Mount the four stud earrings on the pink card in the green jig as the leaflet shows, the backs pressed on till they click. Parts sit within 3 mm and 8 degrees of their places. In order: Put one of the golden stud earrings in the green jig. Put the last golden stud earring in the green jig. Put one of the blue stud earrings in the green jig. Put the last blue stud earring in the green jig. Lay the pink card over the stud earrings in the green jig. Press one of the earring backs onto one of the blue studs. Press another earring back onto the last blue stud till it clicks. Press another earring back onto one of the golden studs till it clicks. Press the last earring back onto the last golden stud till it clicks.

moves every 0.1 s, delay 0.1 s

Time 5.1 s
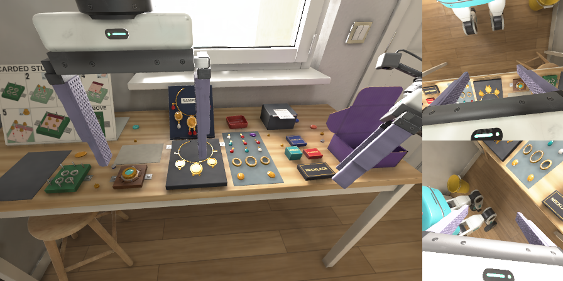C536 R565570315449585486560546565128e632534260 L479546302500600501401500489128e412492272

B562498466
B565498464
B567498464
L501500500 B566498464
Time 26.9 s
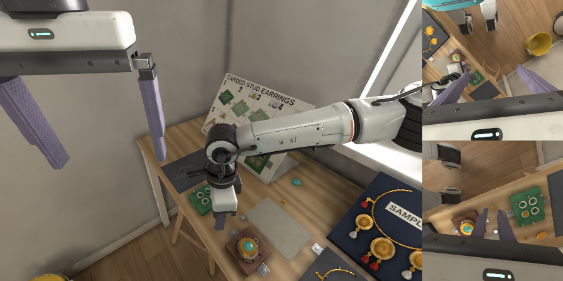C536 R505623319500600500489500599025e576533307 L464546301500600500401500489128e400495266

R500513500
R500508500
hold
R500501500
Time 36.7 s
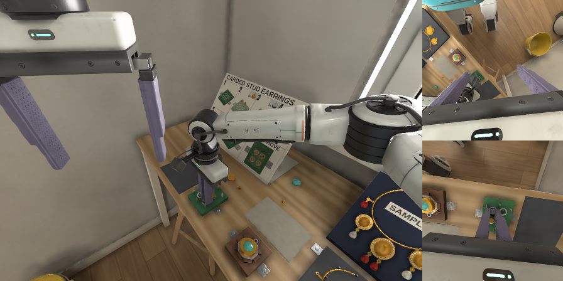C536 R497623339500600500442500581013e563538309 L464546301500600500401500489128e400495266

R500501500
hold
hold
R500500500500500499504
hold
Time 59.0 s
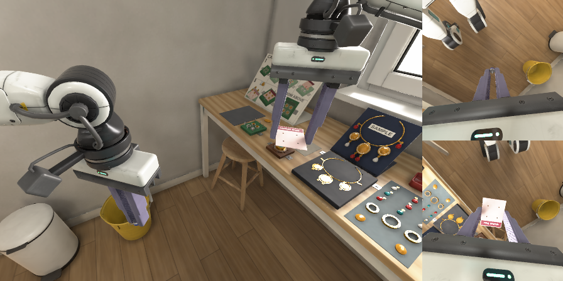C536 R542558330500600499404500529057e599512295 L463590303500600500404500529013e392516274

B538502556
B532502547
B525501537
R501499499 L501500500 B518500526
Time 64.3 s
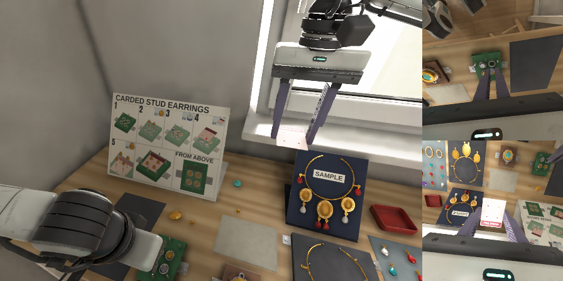C536 R542557330500600500404500529057e602513290 L466617296508597525404500529013e390529276

L500515500
L500512500
L500508500
L500504500
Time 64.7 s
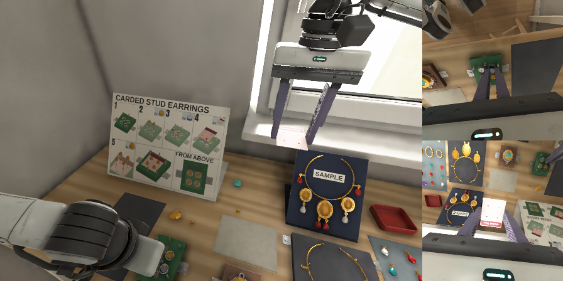C536 R542557330500600500404500529057e602513290 L466622296508597525404500529013e391531277

L500502500
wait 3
L500500500500500500504
hold
hold
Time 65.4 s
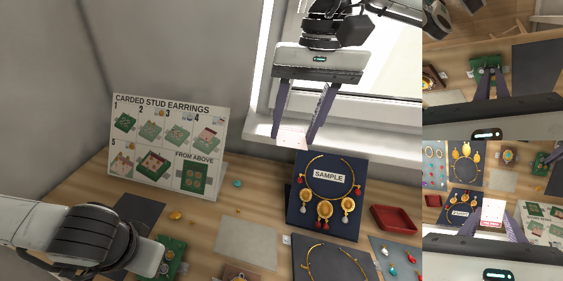C536 R542557330500600500404500529057e602513290 L467623296508597525404500529013e391532277

hold
hold
hold
R491508497 L500487500
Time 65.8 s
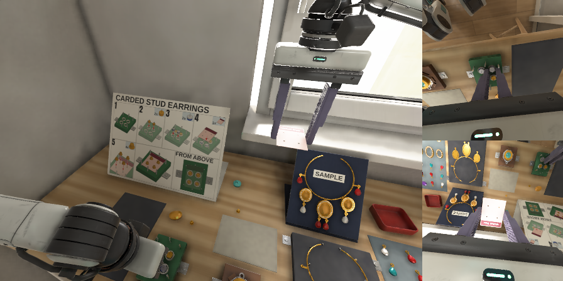C536 R542557330500600500404500529057e602513290 L467623296508597525404500529017e391532277

R480516493 L498473500
R471523489 L489466499
R466527488 L478464497
R463530487500501500500 L469466496
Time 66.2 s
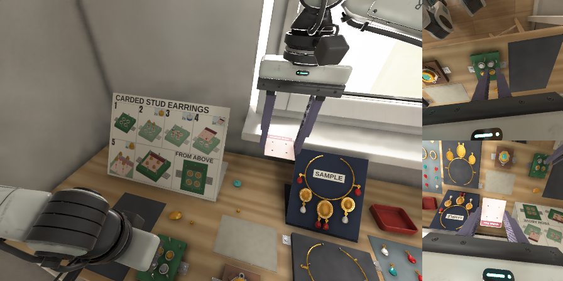C536 R533565326500600500404500529057e597515294 L463611296508597525404500529017e384525269

R462531486 L464471496e468490455
R461531486 L463476496
R461531486e473505513 L465479496
R462532486 L469482497
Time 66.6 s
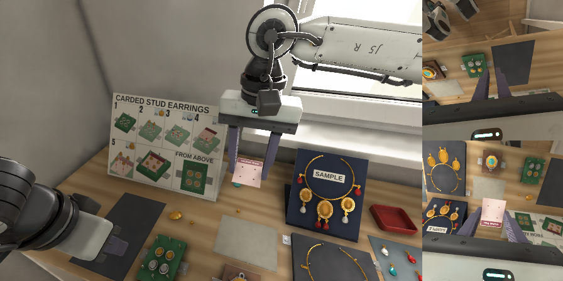C536 R516579321500600500404500530057e586518301 L448599294508596525404500529017e372524250

R462531487500501501500 L474485498
R462531487 L481489499
R461531487 L486492499
R462531486501501500500 L492496499
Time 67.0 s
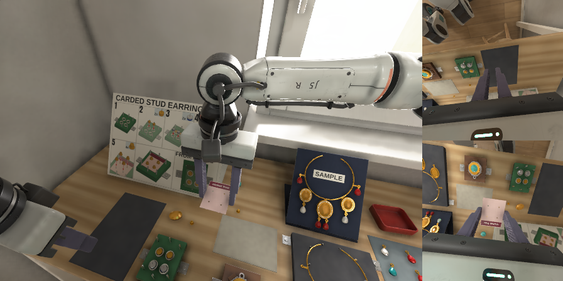C536 R500592315500600499405500530057e572523306 L438593293508596525404500529017e367526239

R462531486
R463529487
R466528489
R471524490
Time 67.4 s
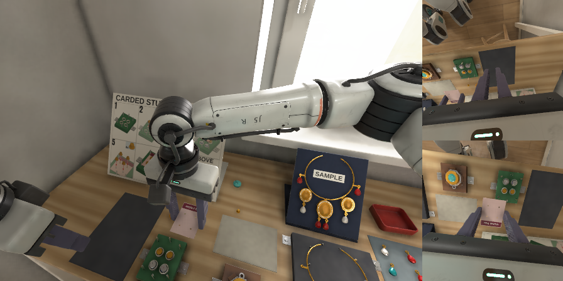C536 R483606309501600500405501531057e555529308 L437592293507597525404500529017e367526238

R477520491e477509499
R483516494e482505498
R488513496 L500500500
R495507498
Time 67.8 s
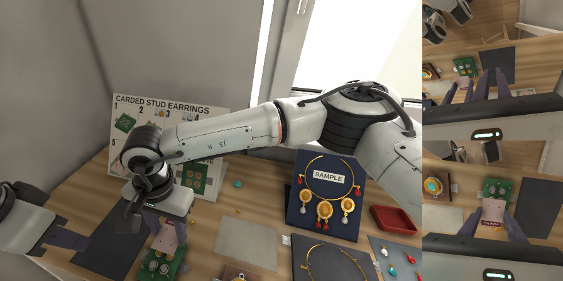C536 R474614306501600500405500531057e547532307 L437592293507597525404500529017e367527238

hold
hold
L500500500
R499500499
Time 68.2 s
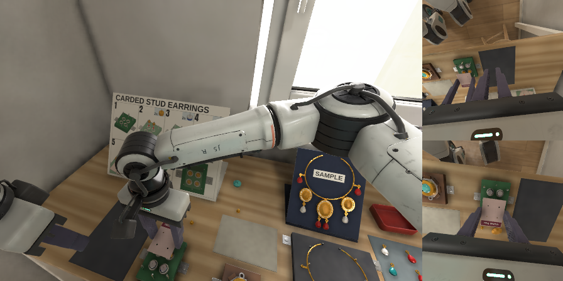C536 R473615305500600500405500531057e547532307 L437592293507597525404500529017e367526238

R496501491
R494502483500499500500
R494506483
R496509488500499500500
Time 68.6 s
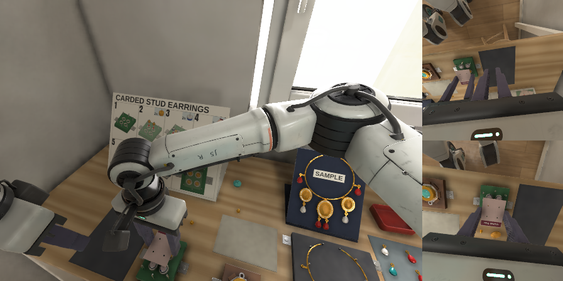C536 R471616301500600500405500531057e545532307 L437592293507597525404500529017e367526238

R498510494
R500508498
hold
R500501500
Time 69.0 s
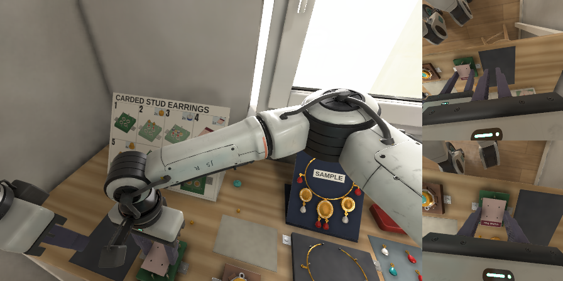C536 R471619298500600500405500530057e543534306 L437592293507597525404500529017e367526238

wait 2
R500503500
R501505500
R501506500
R500506500
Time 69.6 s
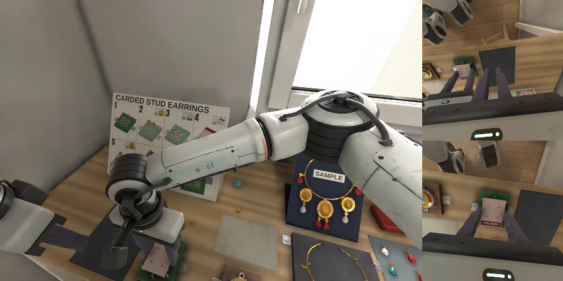C536 R471621298500600500405500530057e543535306 L437592293507597525404500529017e367526238

R500506500
R500506500
hold
hold
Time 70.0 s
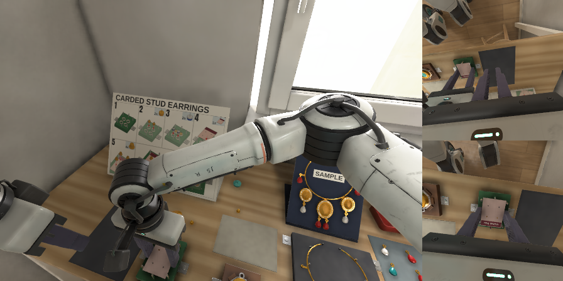C536 R471623298500600500405500530057e543536307 L437592293507597525404500529017e367526238

R500500500
hold
R500500500500500500507
hold
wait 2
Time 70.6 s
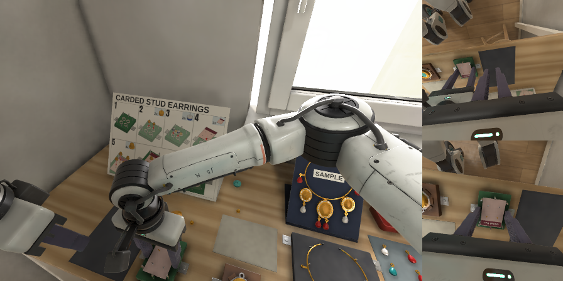C536 R471623298500600500405500530064e543537307 L437592293507597525404500529017e367526238

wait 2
R501485500
R505472500500500500495
R521470500500502500500
R538477499500505500490 L502500501
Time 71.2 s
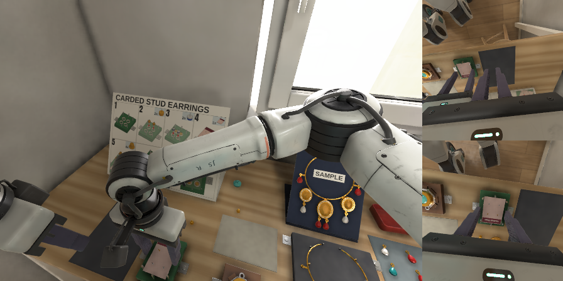C536 R472617298500600500405500530064e545533307 L437592293507597525404500529017e367526238

R549487499500506500500 L510503506499501500500
R553496499501507499495 L519507512499502500503
R555501499501508499500 L528512518497503501500e520485543
R555501498500509499494 L534514521496506502500e528485551
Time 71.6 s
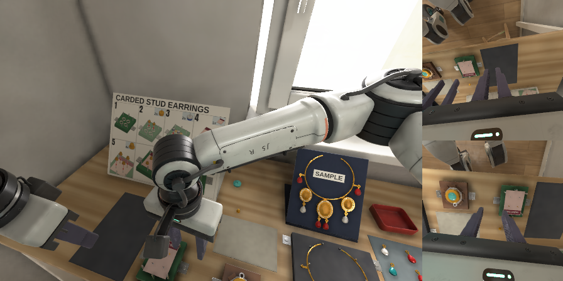C536 R494611298500600502408499539049e570527307 L442594297508597523405500531017e372523250

R555501499500509499500 L538515523495508502500e533490552
R554501498500509498495 L539515523494509502504e537496550
R554500498501510498500 L539515523494509502500e541499546
R555500499501510498495 L539515524494509502500
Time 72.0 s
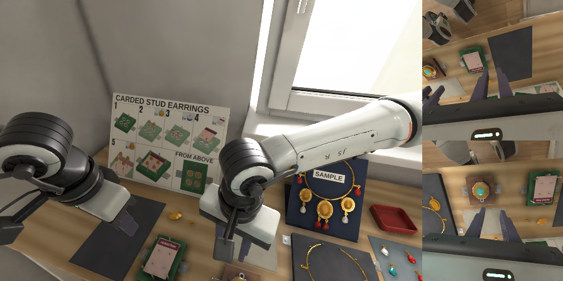C536 R517612297501600503414499552038e593527300 L459601307506599514409500542021e389520272

R554500499501510498500e552500471 L538515524495509503500
R554501498501510498495e549501466 L538515523495509503500
R554501498501510498500e547505461 L536515522496508503500
R554500499500511498495e545509456 L532515521496507502500
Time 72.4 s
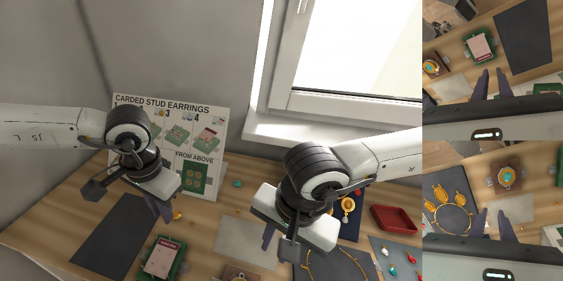C536 R541611296503600504423499564028e615528285 L475607317503600504416500554021e409524287

R554500499500511499500e543511449 L527514517497506502500
R555500498501511498497 L521515513499504501500
R555500498501511498500 L513515508500502500500
R555500499501511498500 L505514505
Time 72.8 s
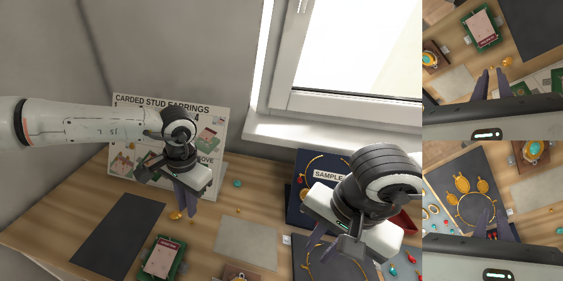C536 R565612295505600505435500576020e632535261 L486614323500600499420501560021e421529292

R555500499501511498500 L501508503
R555500499501511498500 L500502501
R555500499500510497500
R555501499500510497500
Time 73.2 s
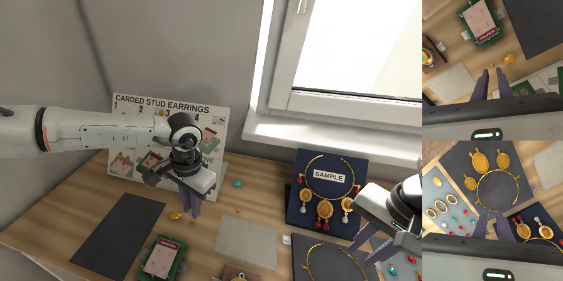C536 R586612295507600505446499584020e637541242 L487617324501600499420501560021e422530293

R555500499501510498500e499517461
R555500498501510498500 L500500500
R554500499501509498500
R555500499500509498500
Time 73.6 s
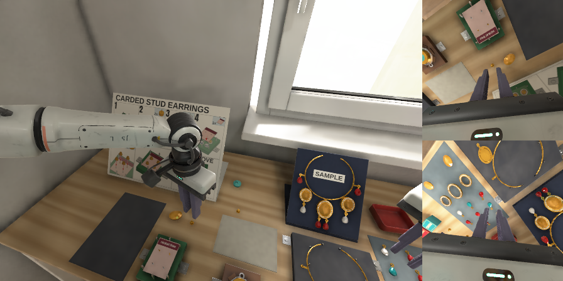C536 R612612294510599505461500592020e637549221 L487617324501600500420501560021e421530293

R555500499500509498500e497506485
R554500498500508498500e497507489
R552501499501507498500e498504492
R550502499501506498500e499501496
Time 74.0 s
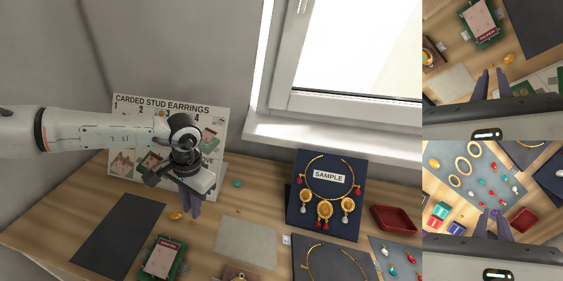C536 R633612293511599503472500596020e636551217 L487617324501600500420501560021e421530293

R543504499500504498500e500500499
R534506499e500500500
R522510500
R512512500
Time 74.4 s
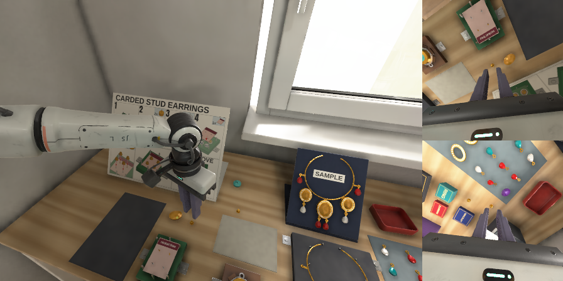C536 R653614292513599503478500597020e636551216 L487617324501600500420501560021e422530293

R505508500
hold
hold
hold
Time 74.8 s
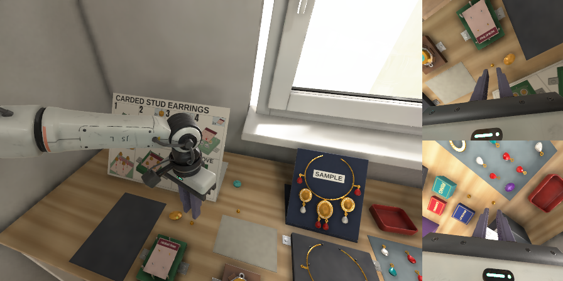C536 R655617292513599503478500597020e636551216 L487617324501600500420501560021e422530293

hold
L500512500500500501500
L500523499
L500524499
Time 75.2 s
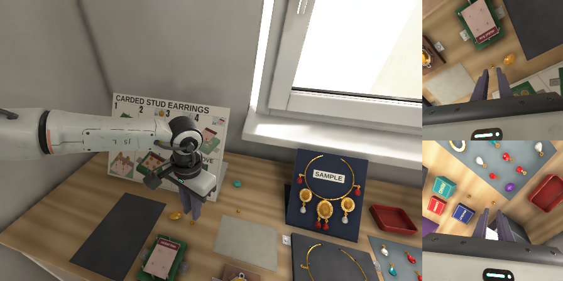C536 R655617292514599503478500597020e636551216 L487622324500600499420500560021e423533293

L500519500
L500513500
L500508501
hold
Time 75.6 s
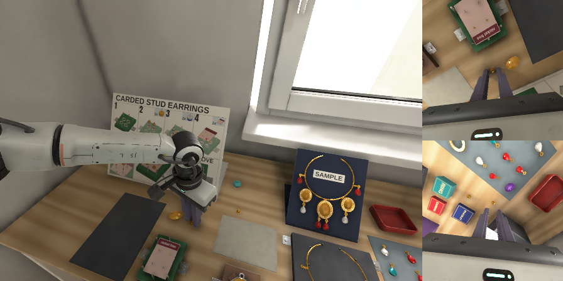C536 R655617292514599503478500597020e636551216 L487628324500600500420500560021e423536294

hold
L500500500501500500479
hold
hold
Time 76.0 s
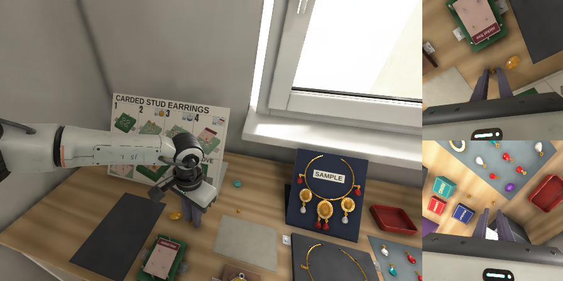C536 R655617292514599503478500597020e636551216 L487629324500600501420499560021e423536294

hold
hold
hold
hold
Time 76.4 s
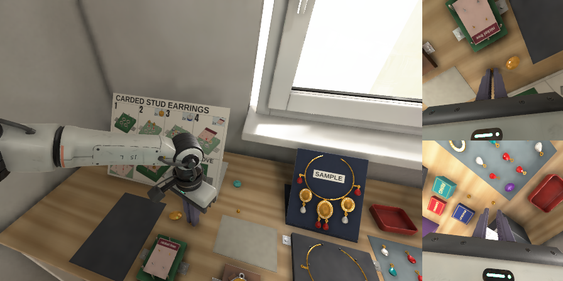C536 R655617292514599503478500597020e636551216 L487628324500600501420499560007e423536294

hold
L500487499
L498474498
R500500500 L492467489499496500500
L485469479499491500500
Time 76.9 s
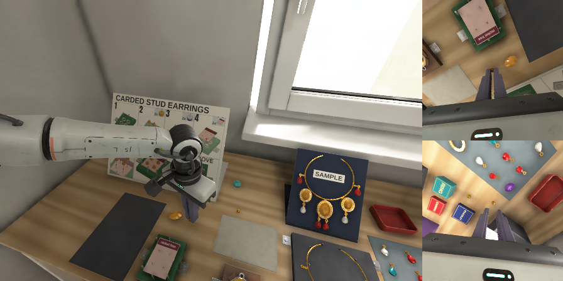C536 R655617292514599503478500597020e636551216 L486621323500600501420499560007e422533293

L478477470500488500500
L473487464499486500500e468483484
L473493463499486500500
L476495466499487501500
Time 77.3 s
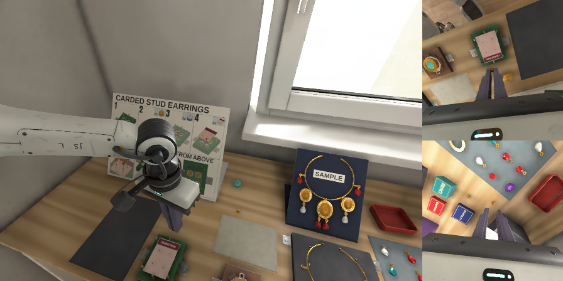C536 R655617292513599503478500597020e636551216 L475612308500600501409500542007e406523286

L479497471499490501500
L482500475499492500500
L487503482499495500500
L492505489
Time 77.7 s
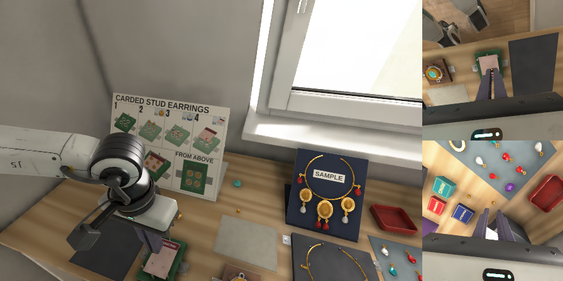C536 R655617292513599503478500597020e636551216 L468611298500600501405500530007e399522281

L497504494
L499502498
hold
hold
L500508500
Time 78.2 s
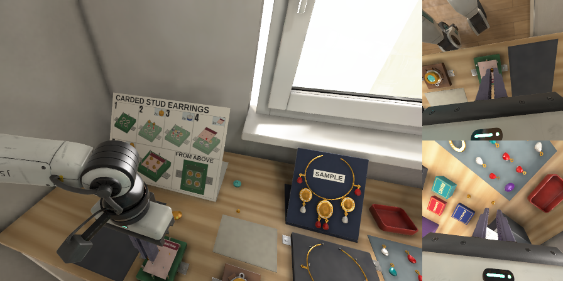C536 R655617292514599503478500597020e636551216 L466613296500600500405500530007e397523280

L500516501
L500516501
L500512500
L500508500
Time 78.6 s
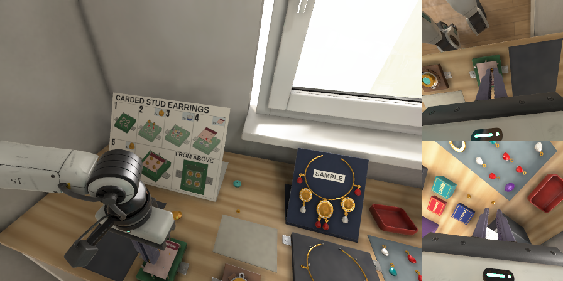C536 R655617292514599503478500597020e636551216 L466618296500600500405500530007e397525281

L500506500
L500505500
L500503500
L500501500
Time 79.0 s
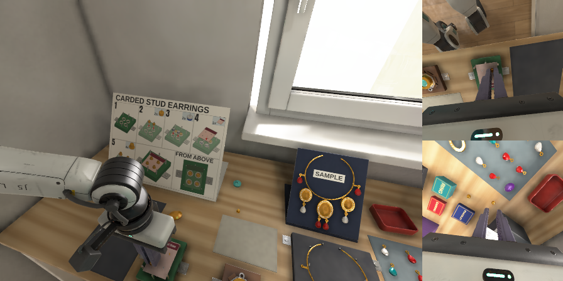C536 R655617292514599503478500597020e636551216 L466621296500600500405500530007e398527281

hold
hold
L500505500
L500510500e502502502
L500511500
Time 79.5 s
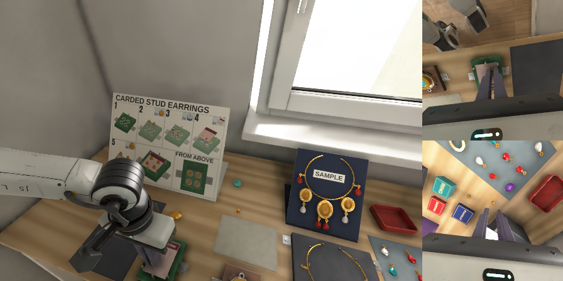C536 R655617292514599503478500597020e636551216 L466622296500600500405500530007e398528282

L500513500
L500514500
L500513500
L500507500
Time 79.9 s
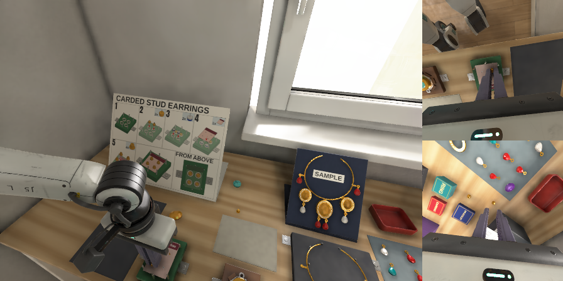C536 R655617292514599503478500597020e636551216 L466622296499600500405499530007e399528283

L500501500
L500498500
L500496500
hold
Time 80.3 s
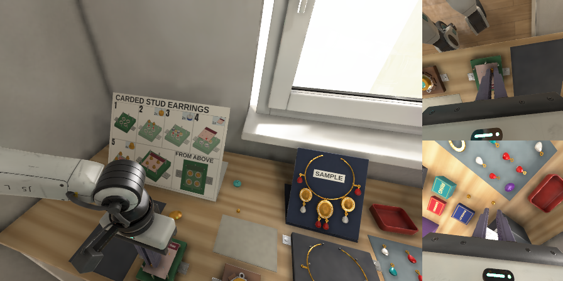C536 R655617292514599503478500597020e636551216 L466622296500600500405500530007e398527282

hold
hold
L500502500
L500503500500500500510
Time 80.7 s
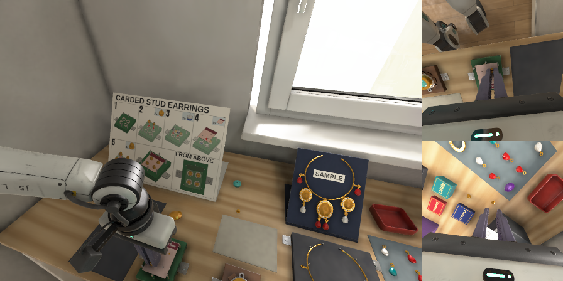C536 R655617292514599503478500597020e636551216 L466621296500600500405500530007e398527282

L500502500500500500508
L500501500
hold
hold
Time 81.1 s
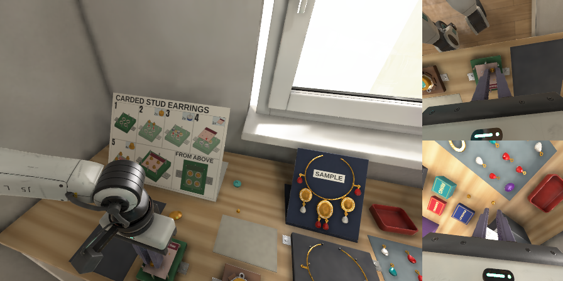C536 R655617292514599503478500597020e636551216 L466622296500600500405500530016e398527282

hold
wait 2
R499510500
R498519499
R498523499
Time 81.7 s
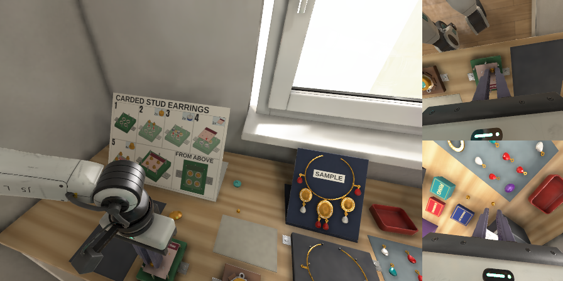C536 R654621292514599503478501597020e636551216 L466622296500600500405500530015e398527282

R498521499501500500500
R498515499
R499508500
R500503500
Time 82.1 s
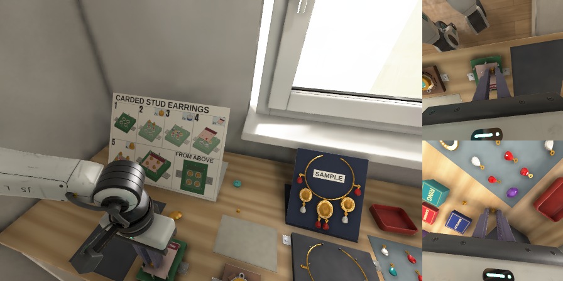C536 R654628292514599503478500597020e636550216 L466622296500600500405500530015e398527282

R500501500
R500500500500500500479
hold
R500500500
hold
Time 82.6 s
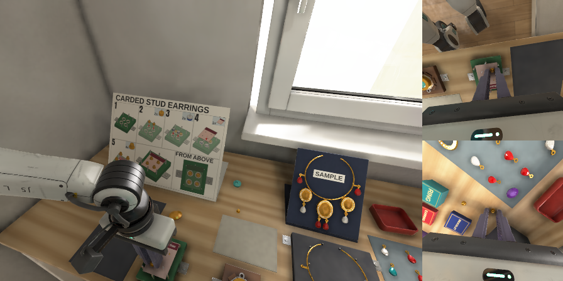C536 R654628292514599503478500597012e636550216 L466622296500600500405500530015e398527282

hold
hold
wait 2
R499485500e499503497 L499485500
R497470500e499503498 L495471499
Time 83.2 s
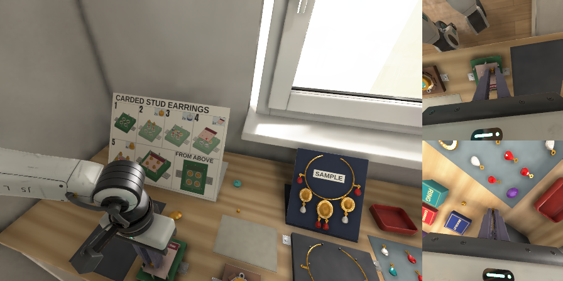C536 R654626292514599503478500597006e636551215 L466620296500600500405500530015e398526281

R485461500500499500500e499502497 L479470497
R471461501499497500500 L461478496
R460465501499495500500 L450488495
R454472500499494500500e501500506 L447495494
